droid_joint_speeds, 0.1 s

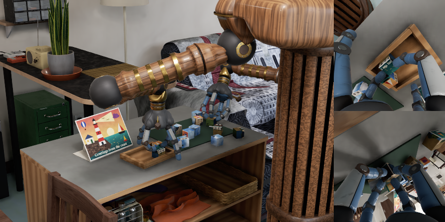R joints 32 53 -71 70 89 -94 -91, 686 -73 50, -36 53 -77, -42 64 64, 20, tips 0 -21 175, 27 0 178, 0 18 174, -28 -1 178. L joints 78 75 -114 129 63 -81 -16, 469 338 46, 0 0 -100, -31 95 0, 33, tips 0 25 163, 115 0 177, 0 -27 163, -116 0 177. Torso joints 424. Base. Camera -1192 1175 857, 84 -44 -33, -47 -88 0

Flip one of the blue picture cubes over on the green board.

[0.00, 0.03, 0.09, 0.05, 0.06, -0.08, 1.02, 0.91, 0.000, 0.000, 0.000, 0.000, 0.000, 0.000, 0.000, 0.000, 0.000, 0.000, 0.000, 0.000, 0.00, 0.00, 0.00, 0.00, 0.00, 0.00, 0.00, 0.84, 0.000, 0.030, 0.010, 0.000, 0.000, 0.000, 0.000, -0.040, 0.011, 0.000, 0.000, 0.000, 0.000, 0.000, 0.000, 0.00]
